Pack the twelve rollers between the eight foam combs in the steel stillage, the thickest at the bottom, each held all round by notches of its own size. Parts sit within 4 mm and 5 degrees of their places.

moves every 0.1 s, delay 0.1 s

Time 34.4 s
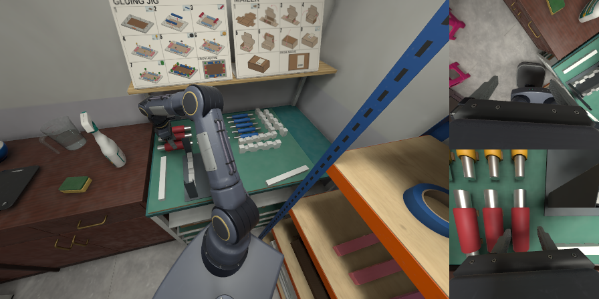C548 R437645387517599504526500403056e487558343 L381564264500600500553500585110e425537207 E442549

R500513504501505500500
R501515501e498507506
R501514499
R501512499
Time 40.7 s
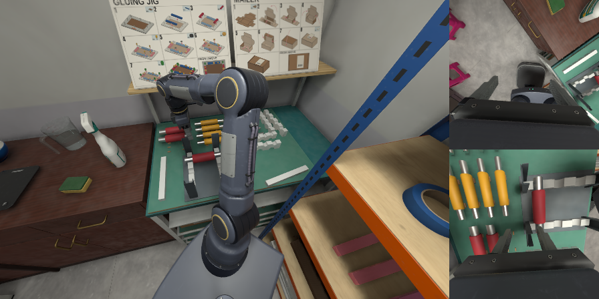C548 R458618382512599502521500402054e508543330 L380565264500600500553500585110e424537208 E442549

R468518529509501501500
R469530525511500501500
R471535523511500501500
R474537520510500500500
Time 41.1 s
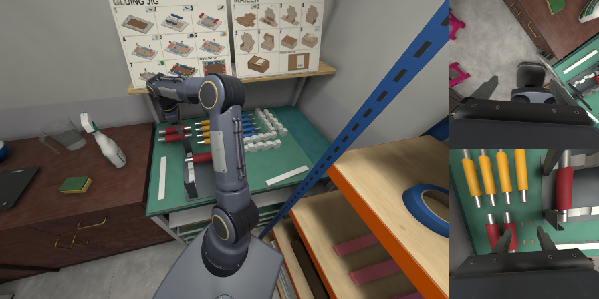C548 R446627393511598514521511403054e497550337 L380565264500600500553500585110e425537207 E442549

R476534518508499500500
R483526513506499500500
R490516507504500500500
R495507503
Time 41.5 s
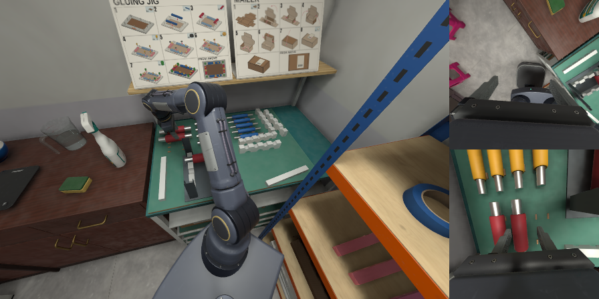C548 R437640400512597523521520404054e489556341 L381565264500600500553500585110e425537207 E442549

R498503501
hold
hold
hold
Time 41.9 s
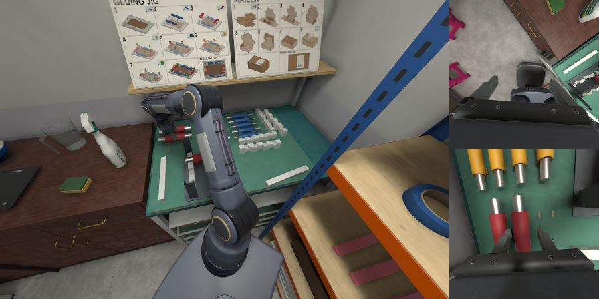C548 R436642401512596524521522405054e488557342 L381565264500600500553500585110e425537207 E442549

R498504501501500500500
R495509503502499500500
R493514506
R493516507
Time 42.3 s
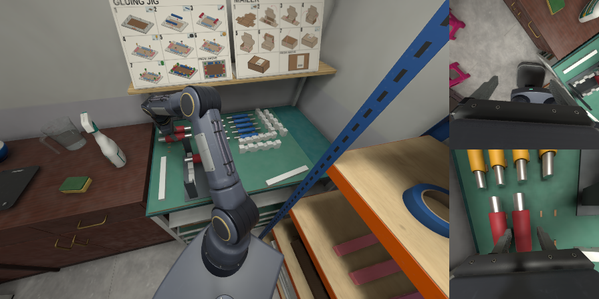C548 R434645402512596526522523405054e485559343 L380565264500600500553500585110e425537207 E442549

R496516506
R499514503
R500511502
R500510501
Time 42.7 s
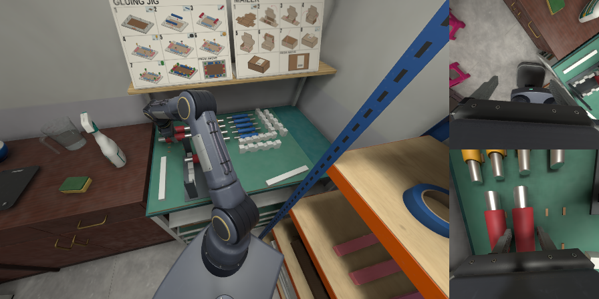C548 R433652404512596526522523405054e483563345 L381565264500600500553500585110e425537207 E442549

R500506501
hold
hold
R500498498500500500478
Re501503503
